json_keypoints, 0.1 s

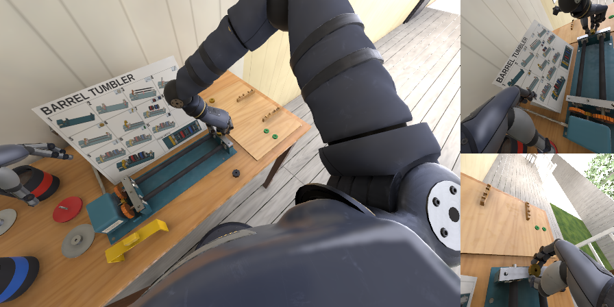R 478 -158 923, 1 0 -100, -27 -96 0, 20, tips 14 28 124, 24 62 126, 6 63 126, -10 43 56, -22 42 51. L 429 301 1041, 0 0 -100, -87 50 0, 96, tips 15 12 123, 21 -106 124, 4 -106 125, -13 -107 122, -28 -104 102. Base. Camera 111 -29 1386, 47 -22 -85, -43 -90 0
{"right": {"points": [477.2, -158.1, 1043.0, 483.2, -139.0, 923.0, 472.6, -177.2, 923.0], "thumb": [14.2, 27.9, 123.9], "index": [24.0, 62.4, 125.5], "middle": [6.0, 62.6, 125.5], "ring": [-10.4, 42.8, 55.9], "little": [-21.9, 42.1, 50.7]}, "left": {"points": [429.2, 301.1, 1161.1, 378.9, 330.3, 1041.2, 479.3, 272.1, 1041.0], "thumb": [15.1, 12.0, 123.1], "index": [21.1, -105.7, 124.2], "middle": [4.0, -106.2, 125.3], "ring": [-12.5, -106.9, 121.6], "little": [-28.1, -104.4, 102.2]}, "base": [0.0, 0.0, 0.000]}

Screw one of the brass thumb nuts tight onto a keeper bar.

{"right": {"points": [478.9, -157.7, 1043.9, 482.4, -145.0, 923.9, 475.4, -170.4, 923.9], "thumb": [14.7, 28.8, 123.4], "index": [24.0, 61.9, 125.0], "middle": [6.0, 62.1, 125.0], "ring": [-10.6, 42.4, 56.0], "little": [-21.3, 41.4, 50.9]}, "left": {"points": [429.8, 301.2, 1160.7, 379.4, 330.3, 1040.8, 479.8, 272.1, 1040.6]}}
